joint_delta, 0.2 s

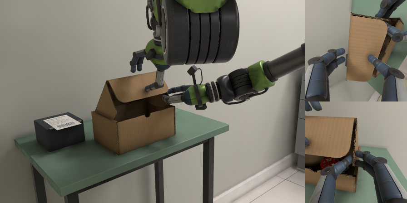R joints -7 -27 87 112 -34 -33, 439 -137 130, 98 -2 -20, 1 -99 12, 0, tips 0 -13 146, 12 6 147, -12 3 143. L joints -43 -3 107 -3 -97 35, 458 -44 206, 73 -11 -67, -67 7 -74, 54, tips 0 37 145, 12 -34 146, -12 -34 146. Torso joints 776. Base. Camera -166 586 387, 66 -70 -28, -74 -67 -4

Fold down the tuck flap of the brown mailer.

R500500500498500501504t500497499i500502499m500503500 L498489517498494502499t500498500i500500500m500500500 B500500500
